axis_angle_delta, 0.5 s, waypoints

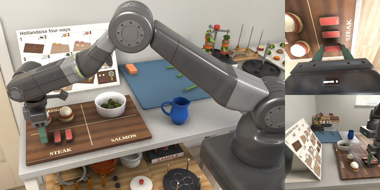R 390 615 63, 0 -1 -100, -100 0 0, 58. Base. Camera -384 551 696, 78 -30 -55, -34 -94 3

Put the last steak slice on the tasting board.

position: 0.1 0.2 -2.7; rotation: 0.95 -0.15 0.27 0.4; gripper: 5.7
base: 0.0 0.0 0.0
